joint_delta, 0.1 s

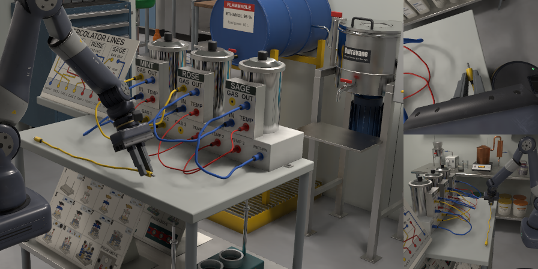R joints 11 27 111 -48 44 112, 400 -185 41, 2 -53 -85, -100 -4 0, 13. Torso joints 489. Base. Camera -716 -1407 703, 70 64 -32, 68 -73 2

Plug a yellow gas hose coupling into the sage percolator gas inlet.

R496477437557564420487 B500500500
